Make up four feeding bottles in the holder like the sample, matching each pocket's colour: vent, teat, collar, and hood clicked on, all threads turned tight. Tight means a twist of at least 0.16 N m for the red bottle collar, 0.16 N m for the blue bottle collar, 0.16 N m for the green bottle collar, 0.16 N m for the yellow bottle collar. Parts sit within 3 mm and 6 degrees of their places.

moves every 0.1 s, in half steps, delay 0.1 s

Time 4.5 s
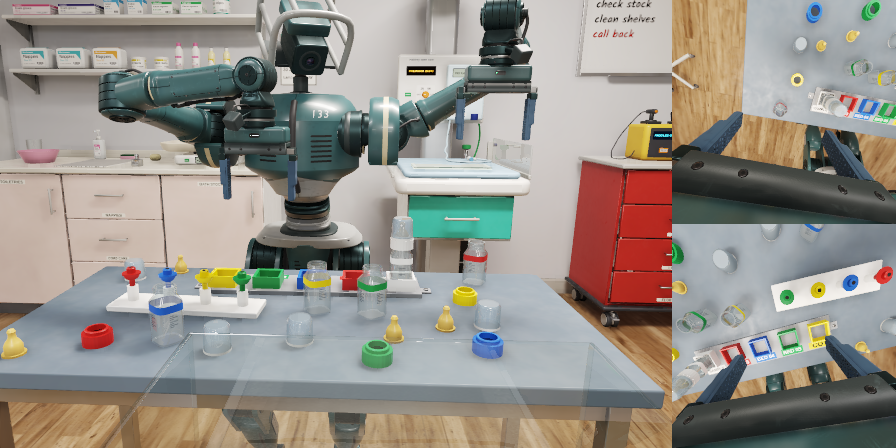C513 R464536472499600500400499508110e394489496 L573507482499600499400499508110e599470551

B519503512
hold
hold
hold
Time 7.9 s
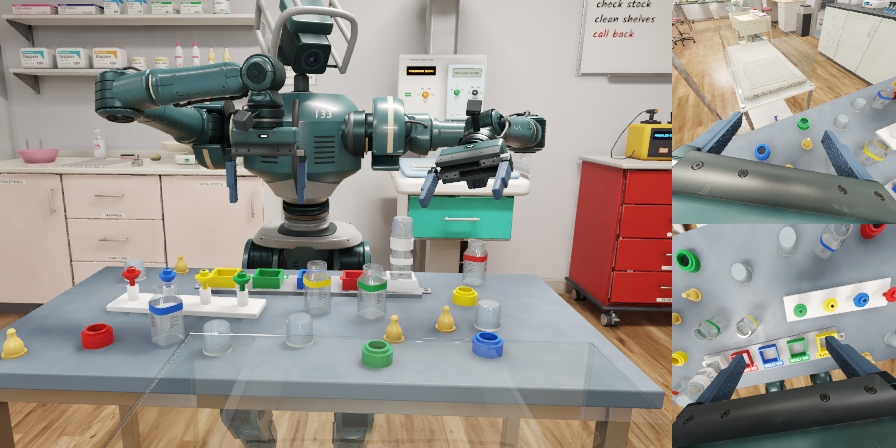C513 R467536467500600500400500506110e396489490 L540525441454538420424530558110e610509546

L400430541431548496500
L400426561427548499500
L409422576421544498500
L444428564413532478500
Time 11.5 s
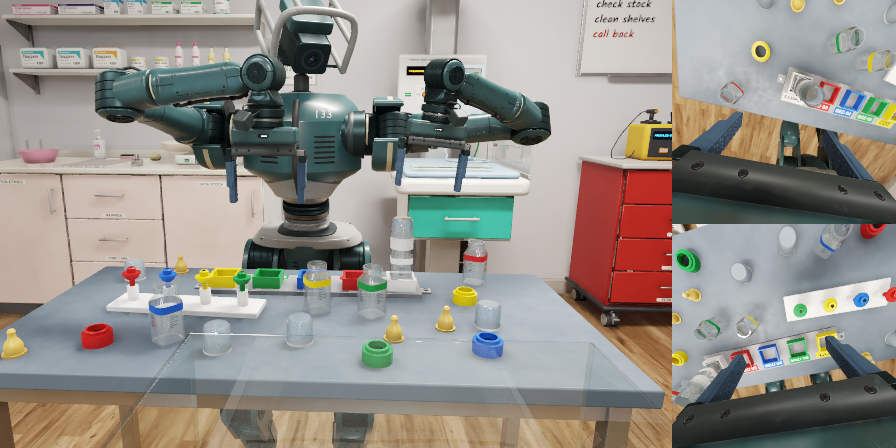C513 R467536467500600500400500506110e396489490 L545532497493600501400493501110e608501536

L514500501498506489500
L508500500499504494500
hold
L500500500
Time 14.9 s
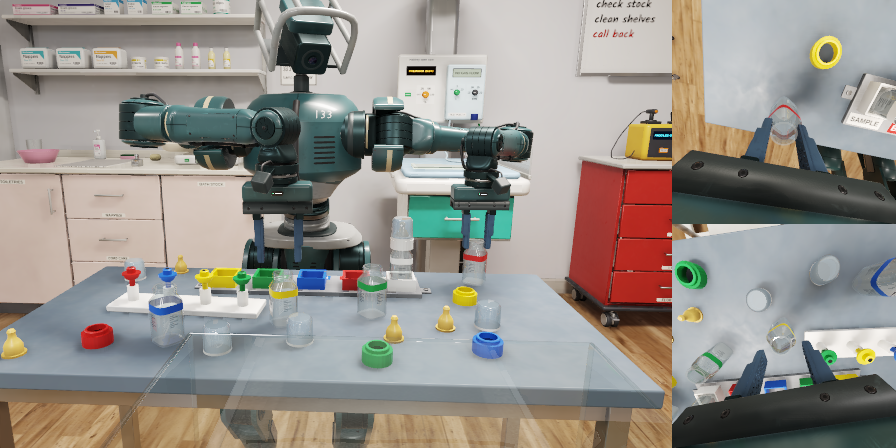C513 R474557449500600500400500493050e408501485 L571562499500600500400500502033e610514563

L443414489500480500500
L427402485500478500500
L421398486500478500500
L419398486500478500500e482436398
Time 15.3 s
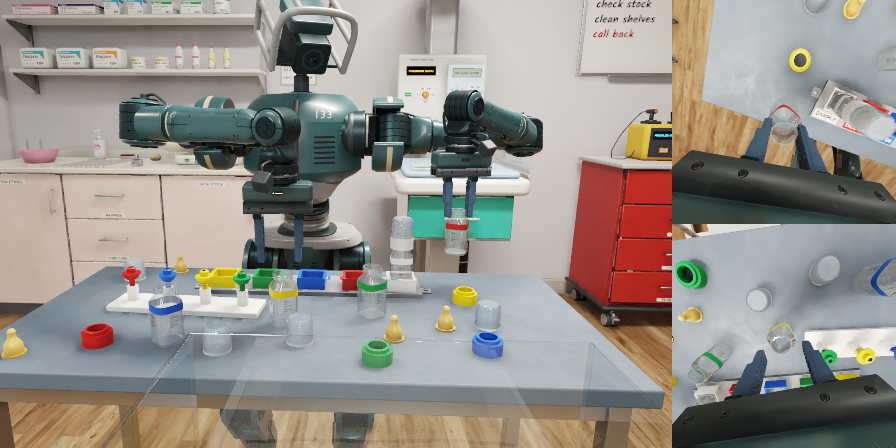C513 R474557449500600500400500493050e408501485 L556542497501600499401501486033e610507545

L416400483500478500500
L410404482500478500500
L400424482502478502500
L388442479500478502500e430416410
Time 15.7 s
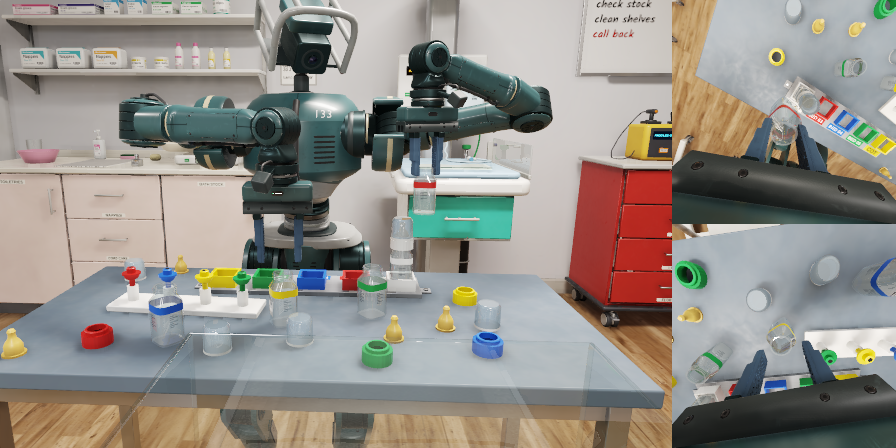C513 R474557449500600500400500493050e408501485 L536521493501600500405501470033e601489523

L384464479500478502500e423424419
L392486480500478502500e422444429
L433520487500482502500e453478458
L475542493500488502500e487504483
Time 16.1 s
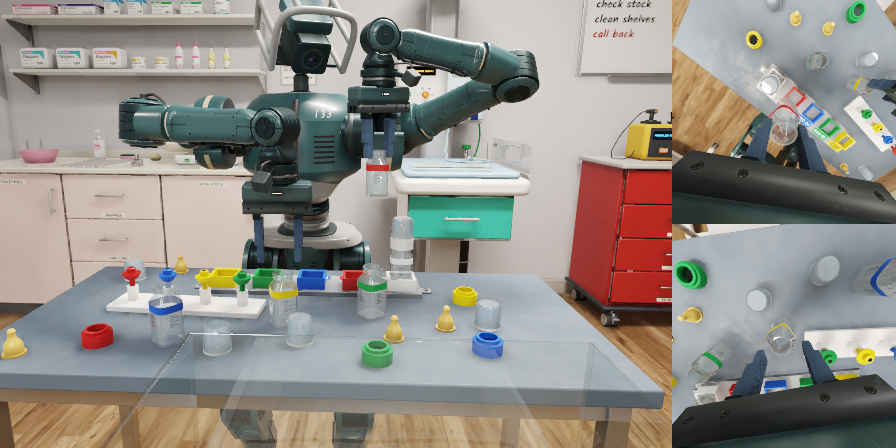C513 R474557449500600500400500493050e408501485 L515518489501600500410501456033e586477508

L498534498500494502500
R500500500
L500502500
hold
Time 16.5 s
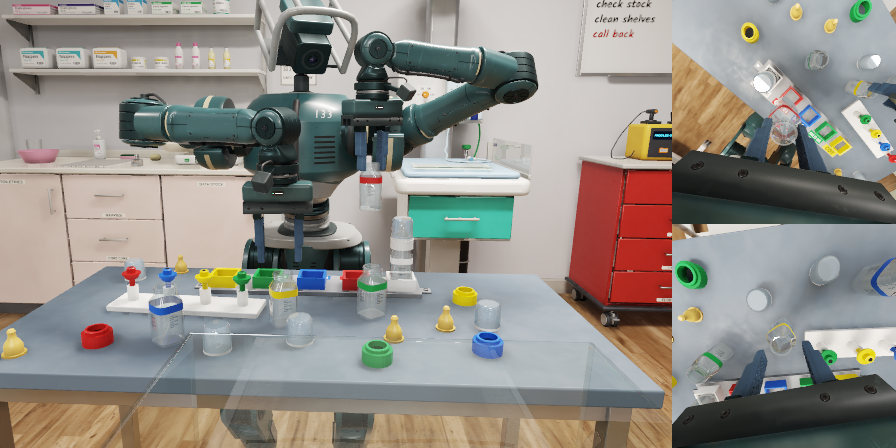C513 R474557449500600500400500493050e408501485 L515522489500600500412500453033e587478508

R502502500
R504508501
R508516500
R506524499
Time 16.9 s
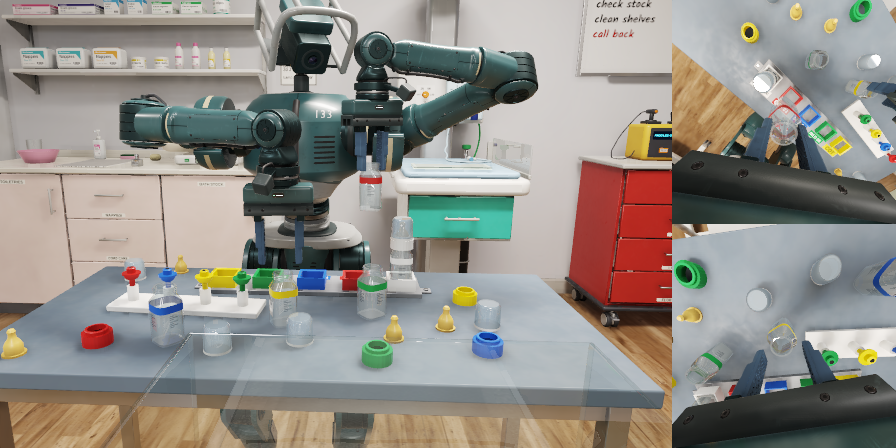C513 R475559449500600500400500493050e409502485 L515523489500600500412500453033e587478508

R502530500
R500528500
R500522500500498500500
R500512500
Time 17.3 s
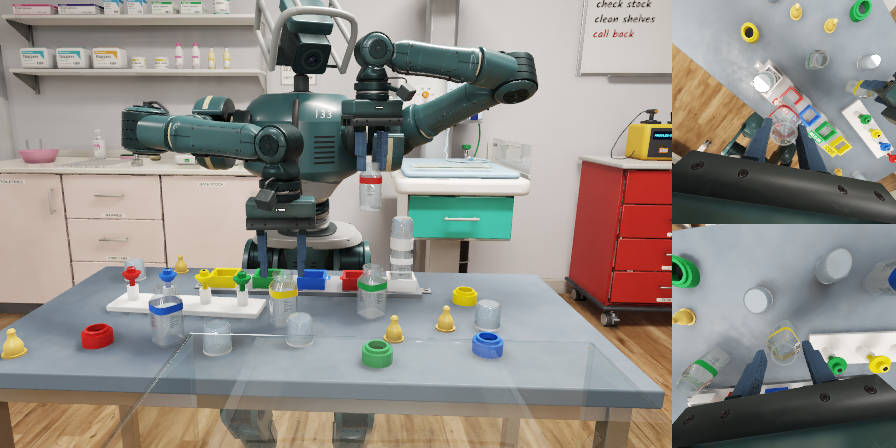C513 R475565449500600500400500493050e409505484 L515523489500600500412500453033e587478508

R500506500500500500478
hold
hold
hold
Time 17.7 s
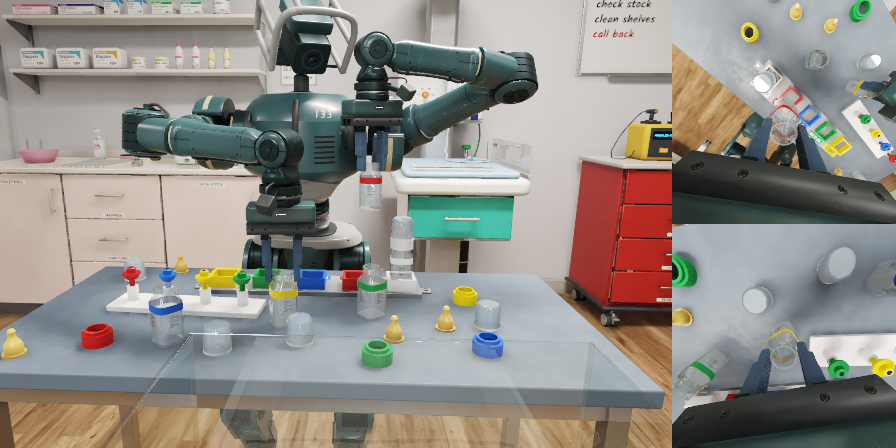C513 R475565449500600500400500493034e409506484 L515523489500600500412500453033e587478508

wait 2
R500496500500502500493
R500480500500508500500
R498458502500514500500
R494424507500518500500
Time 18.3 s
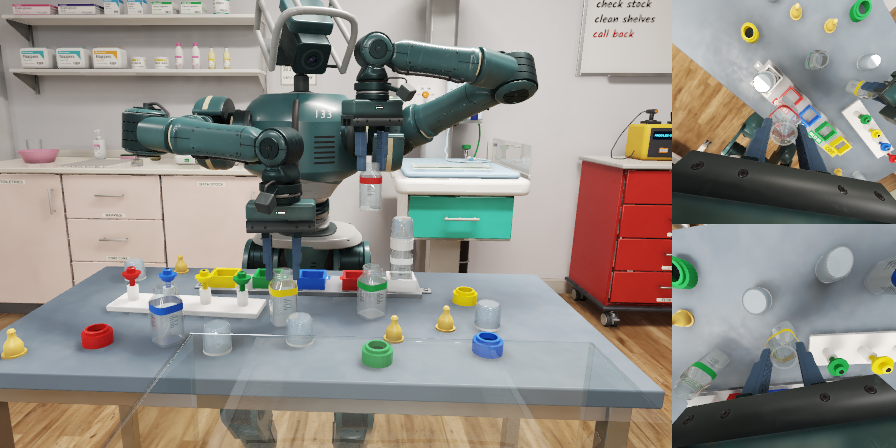C513 R475562449500600500400500497033e409503484 L515523489500600500412500453033e587478508

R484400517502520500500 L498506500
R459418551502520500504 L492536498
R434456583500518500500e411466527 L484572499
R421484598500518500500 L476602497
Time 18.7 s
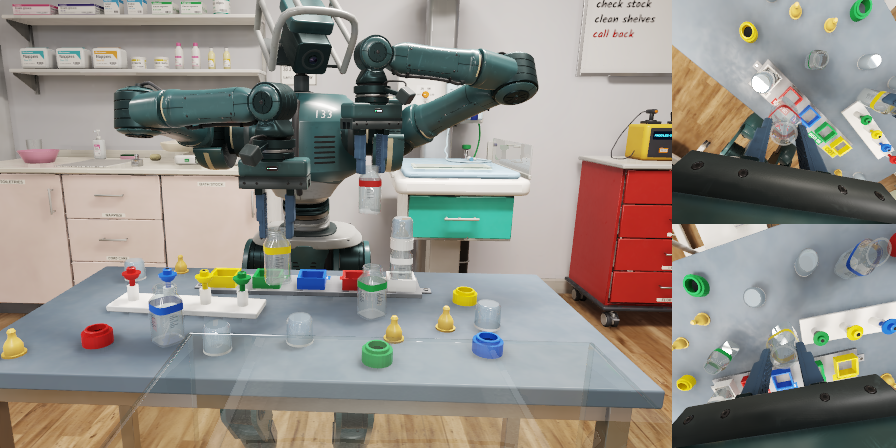C513 R469545457500600500401500512033e397494488 L514528489500600500412500453033e586481505

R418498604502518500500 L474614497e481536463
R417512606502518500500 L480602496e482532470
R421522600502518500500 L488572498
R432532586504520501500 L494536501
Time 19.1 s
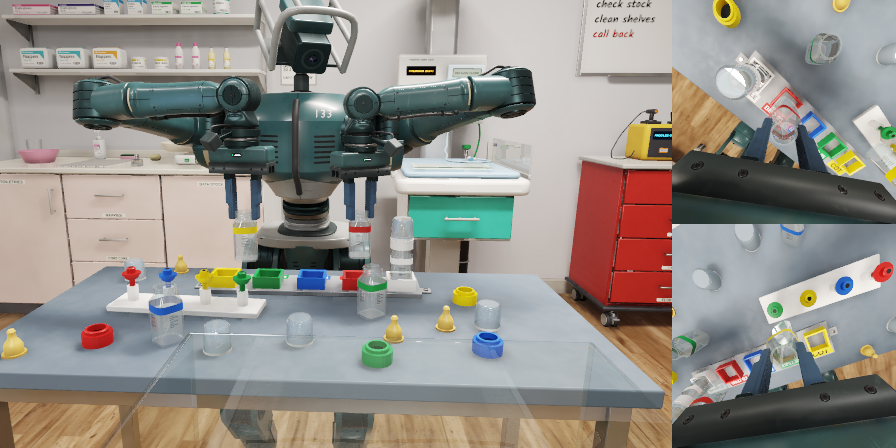C513 R451545478500600499403500525033e376494498 L509551488500600500412500453033e582488499

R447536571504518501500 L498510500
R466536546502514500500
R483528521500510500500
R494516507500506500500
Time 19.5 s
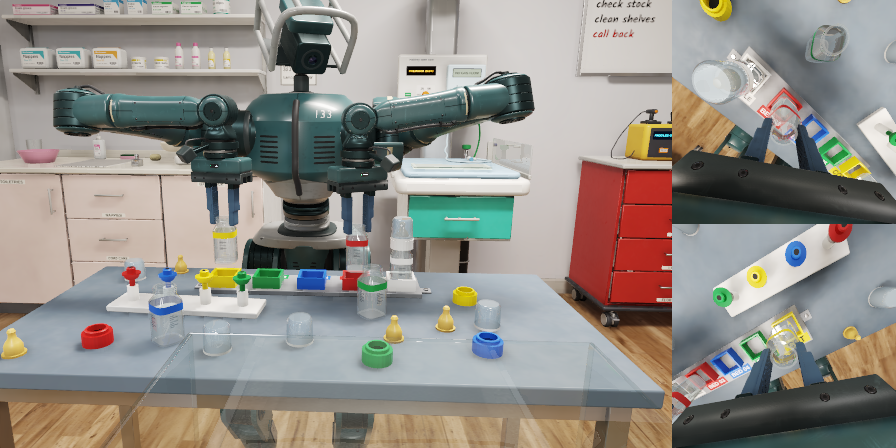C513 R441552491500600500407500537033e367498505 L508553488500600500412500453033e582489498

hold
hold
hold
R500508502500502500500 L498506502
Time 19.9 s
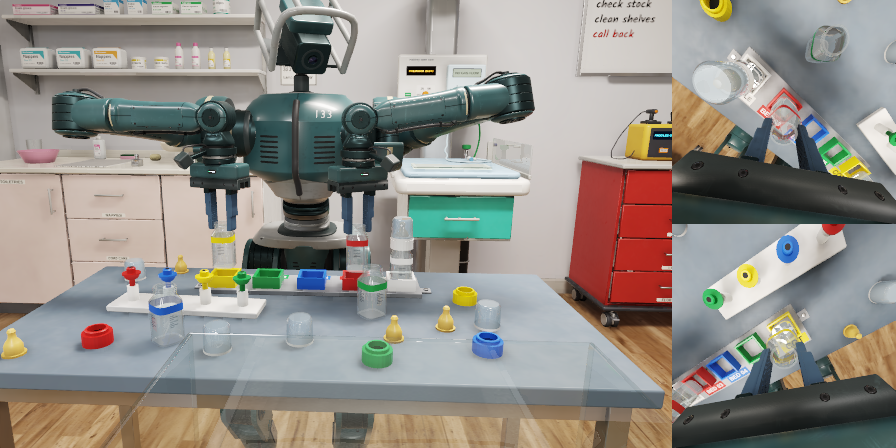C513 R440554492500600500408500538033e367498505 L508553488500600500412500453033e582489498

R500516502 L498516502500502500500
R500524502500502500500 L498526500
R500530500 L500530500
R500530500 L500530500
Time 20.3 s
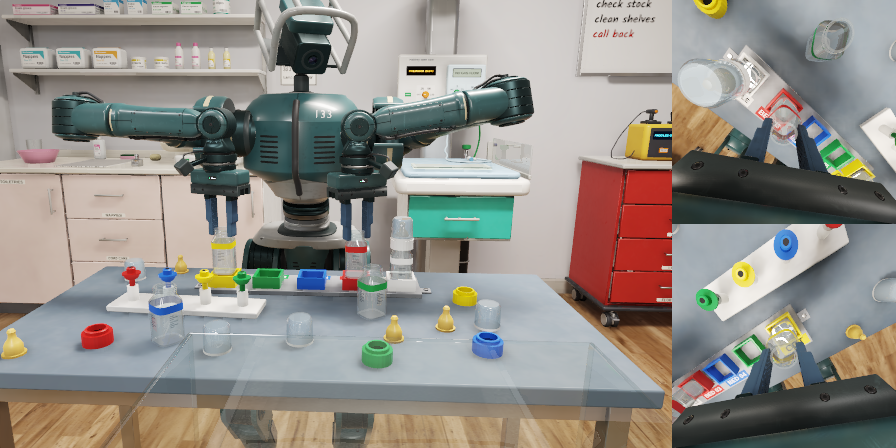C513 R440559492500600500408500540033e367501505 L508558488500600500411500454033e582491497

R500526500e500508498 L500524502
R500518500e502502498 L500516502
R500510500500500500517 L500510500500500500517
hold
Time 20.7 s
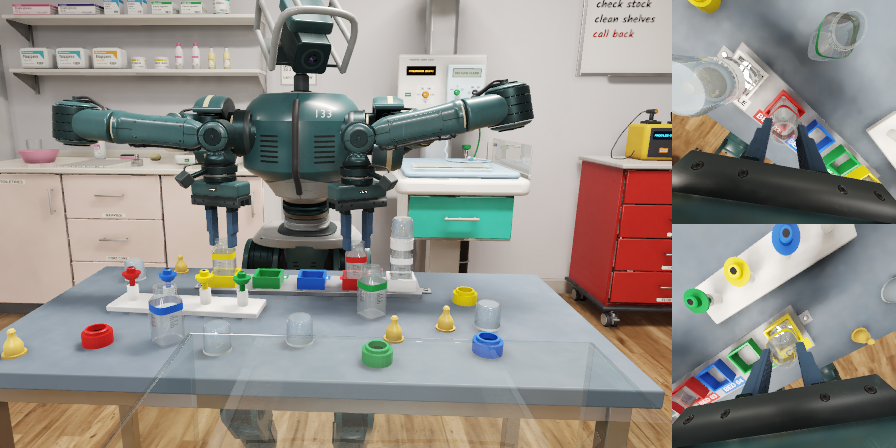C513 R440563492500600500408500540038e367502504 L508562488500600500411500454035e581493496

hold
hold
R500496500 L500496500
R500472500 L501474496
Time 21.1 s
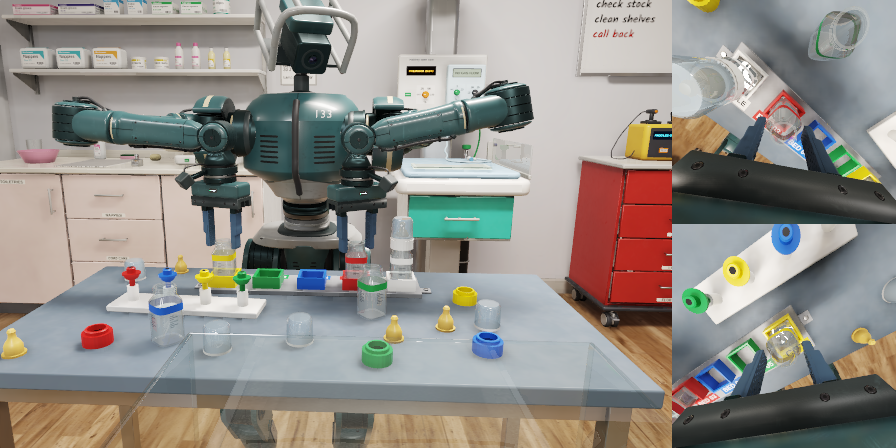C513 R440563492500600500408500540050e367502504 L508562488500600500411500454050e581493496

R500450492500498500477 L504452482
R493456452500488500500 L510456441
R490478408500478500500 L517472397e496492499
R488506387502474500500 L520492380e486502489
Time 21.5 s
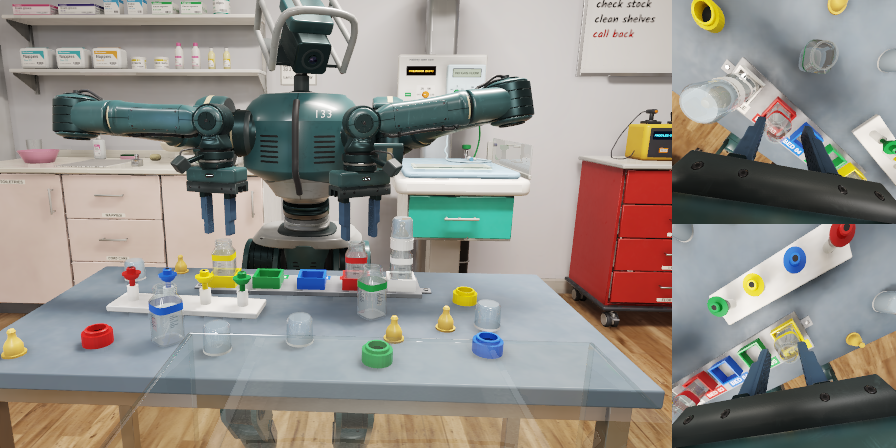C513 R439554482500600500405500532029e368499504 L510554475500600500411500454050e582491497

R487528393500474500500 L521504386e483508484
R489536422498478500500 L515514417
R495532454498484500500 L508520451
R498518481500490502500 L504514478
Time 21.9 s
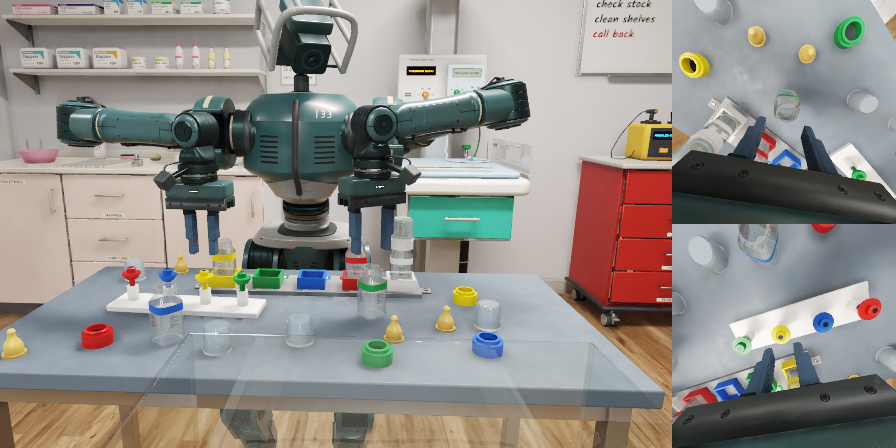C513 R437561465501600501401501516027e371503500 L513556457500600500411500454050e578493494

R499506494
R500500500498500500500
hold
hold
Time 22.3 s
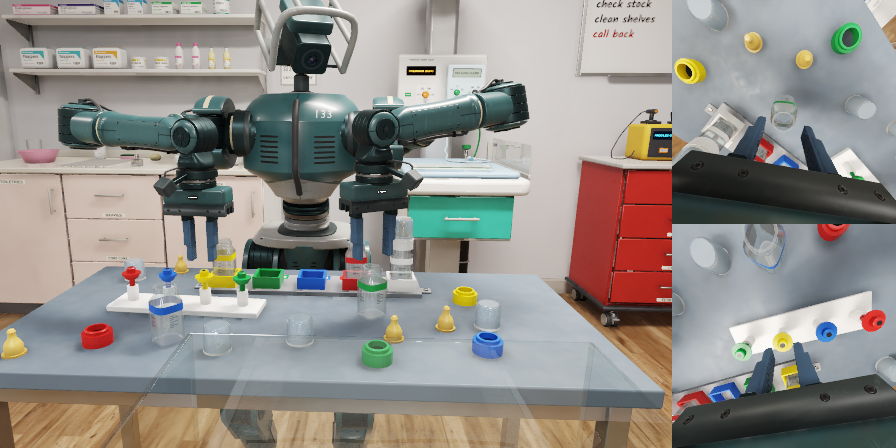C513 R437561464500600500401500514027e372503500 L514557456500600500411500454050e578493494

R502512500 L500514500
R504522501 L502528500
R504526499 L502534500
R502524498 L500530500
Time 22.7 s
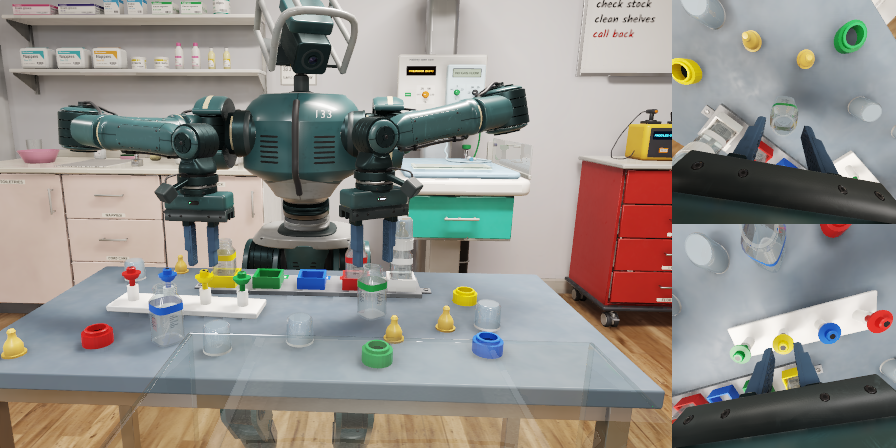C513 R438565464500600500401500514027e372505500 L514561456500600500411500454050e578495493

R500518500 L500522500
R498510500500500500485 L500512500500500500478
R500504500 L500506500
R500502500
